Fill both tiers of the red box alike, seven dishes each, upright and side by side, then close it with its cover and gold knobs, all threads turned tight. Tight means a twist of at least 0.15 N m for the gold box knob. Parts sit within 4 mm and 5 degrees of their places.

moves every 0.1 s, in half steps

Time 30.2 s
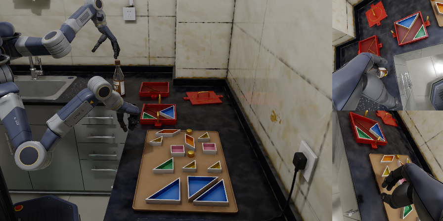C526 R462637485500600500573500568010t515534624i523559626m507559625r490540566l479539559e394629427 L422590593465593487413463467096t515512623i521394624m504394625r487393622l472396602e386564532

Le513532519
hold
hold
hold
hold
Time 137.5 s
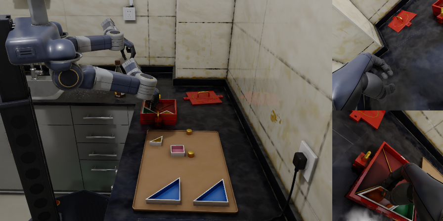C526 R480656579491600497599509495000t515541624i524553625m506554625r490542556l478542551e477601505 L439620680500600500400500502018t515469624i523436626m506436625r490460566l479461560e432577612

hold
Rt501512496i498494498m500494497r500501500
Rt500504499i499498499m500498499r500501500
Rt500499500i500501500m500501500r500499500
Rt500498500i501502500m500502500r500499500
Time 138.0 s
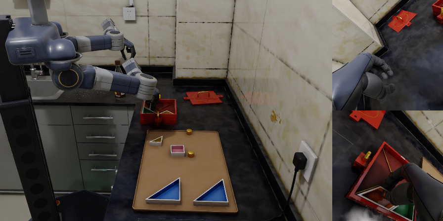C526 R480656579491600497599509495000t514539625i524554625m506554625r490543556l478542551e477601505 L439620680500600500400500502018t515469624i523436626m506436625r490460566l479461560e432577612

Rt500497500i500504500m500504500
Rt500497500i500504500m500504500
hold
hold
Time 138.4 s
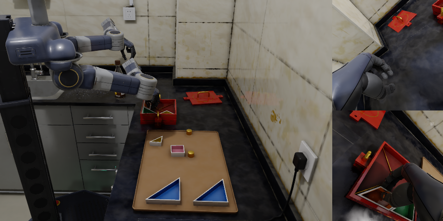C526 R480656579491600497599509495007t514535625i524557625m506559625r490542556l478542551e477601505 L439620680500600500400500502018t515469624i523436626m506436625r490460566l479461560e432577612

Ri501503501
hold
R501494498
R500478500
R499458496i500503500
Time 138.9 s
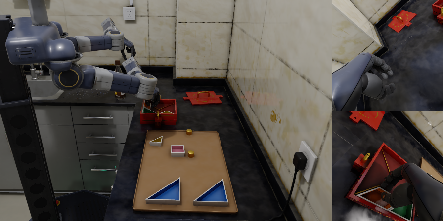C526 R480653579491600497599509495009t514535625i525559626m506559625r490542556l478542551e477600505 L439620680500600500400500502018t515469624i523436626m506436625r490460566l479461560e432577612

R501432479i499500500r500500503l500499503
R507420456t501499500r500499504e522468465
R515434425502500501500r500497504l501498506e528474436
R521458400502502501500r500499505e534458406
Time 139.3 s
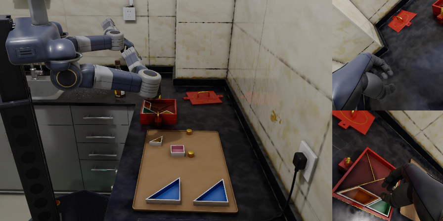C526 R482639567491600499599509495009t515535625i524559626m506559625r490540561l478540556e482594497 L439620680500600500400500502018t515469624i523436626m506436625r490460566l479461560e432577612

R524480386r500500504l500500503e531442390
R523492381r500501503l500500502e518462379
R522498381500502500500r500500502l500500502e502490376
R522500381r500500502e489496376
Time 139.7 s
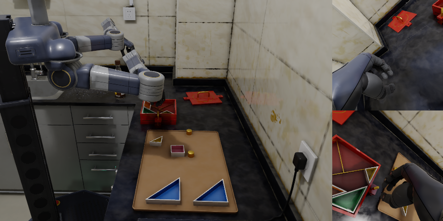C526 R487637542491600499599509493009t515534625i524559626m506559625r490540565l478539559e485587471 L439620680500600500400500502018t515469624i523436626m506436625r490460566l479461560e432577612

R523502381e477496376
R523502383e463500373
R522510385500502500500e450502375
R521522389e437506379
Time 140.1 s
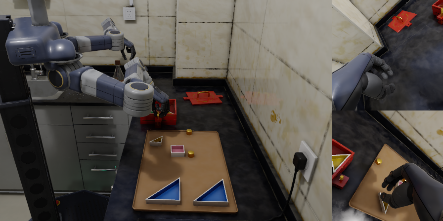C526 R493639516491600500599509493009t515534625i524559626m506559625r490540566l478539559e477586443 L439620679500600500400500502018t515469624i523436626m506436625r490460566l479461560e432577612

R519546407e434530402
R513564431500502500500e441544431
R507562460e462538464
R503548484e484522486
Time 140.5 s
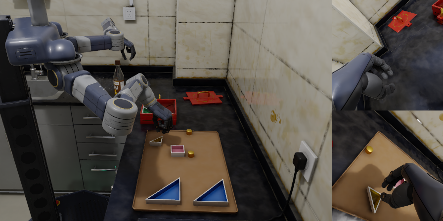C526 R495652504491600500599509492009t515534625i524559626m506559625r490540566l478539559e465594427 L439620679500600500400500502018t515469624i523436626m506436625r490460566l479461560e432577612

R499526496501500498500
hold
hold
hold
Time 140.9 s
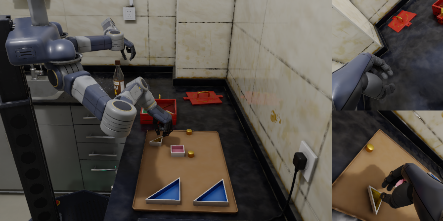C526 R495654503492600500599508492009t515534625i524559626m506559625r490540566l478539559e464595427 L439620679500600500400500502018t515469624i523436626m506436625r490460566l479461560e432577612

R500516500
R500534500
R498538499
R498532499
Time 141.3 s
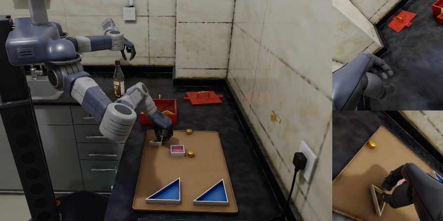C526 R495660503492600500599508492009t515534625i524559626m506559625r490540566l478539559e463598427 L439620679500600500400500502018t515469624i523436626m506436625r490460566l479461560e432577612

R498526499
R498518499
R498508499
R498502499
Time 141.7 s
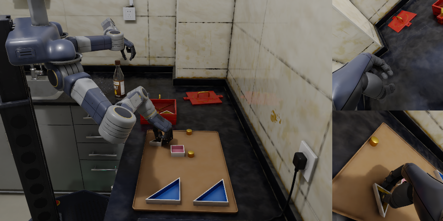C526 R495664503492600500599508492009t515534625i524559626m506559625r490540566l478539559e462600427 L439620679500600500400500502018t515469624i523436626m506436625r490460566l479461560e432577612

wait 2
Rt500505500i500495500m500496500
hold
Rt500506500i500494500m500495500
Rt500505500i500495500m500495500
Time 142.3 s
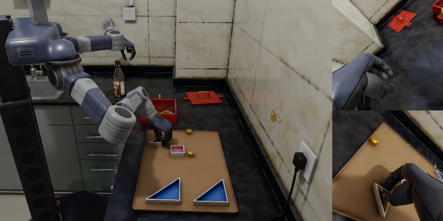C526 R495664503492600500599508492001t515539625i524555626m506555625r490540566l478539559e462601427 L439620679500600500400500502018t515469624i523436626m506436625r490460566l479461560e432577612

Rt500500499i500499500m500495500
Rt500507497i499496498m500498498
Rt501514495i498494497m500497497r500500497l501500498
Rt502519493i498492496m500496496
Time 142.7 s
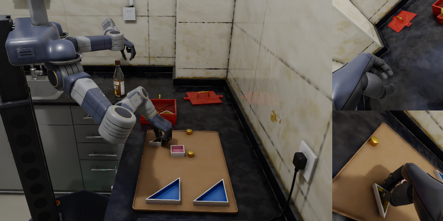C526 R495664503492600500599508492000t515539624i524553626m506554625r490540565l479539559e462601427 L439620679500600500400500502018t515469624i523436626m506436625r490460566l479461560e432577612

Rt502517494i498493497m499494497l501500497
Ri498492497r500500497
R498496499m499493497l500500498e504492499
R498478499r500500497l500500498e506484500
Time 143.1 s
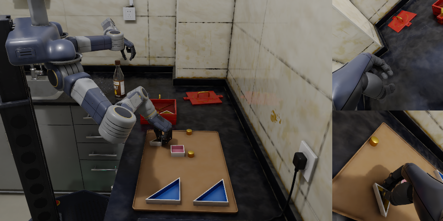C526 R495664503492600500599508492000t515541624i523554626m506554625r491540561l479540556e462600427 L439620679500600500400500502018t515469624i523436626m506436625r490460566l479461560e432577612

R497458501500498500500e507478498
R485434512500490500500r499500497l500501498e513468500
R471420528500480500500e520462509
R451434551500474500500r500501498l500501498e534470531
